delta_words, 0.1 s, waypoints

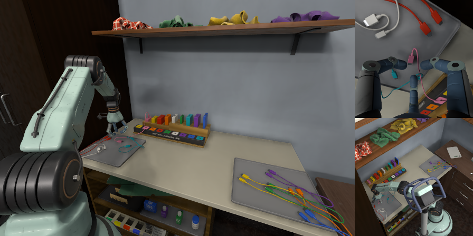R -375 488 885, 0 100 0, 45 0 90, 32, tips 0 -24 133, 20 12 133, -21 12 133. Base. Camera 551, 0 40 92, 100 0 0

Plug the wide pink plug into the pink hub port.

R left 7 down 21 near 5 cw 31 open 1t500500500i501500500m499500500 B500500500
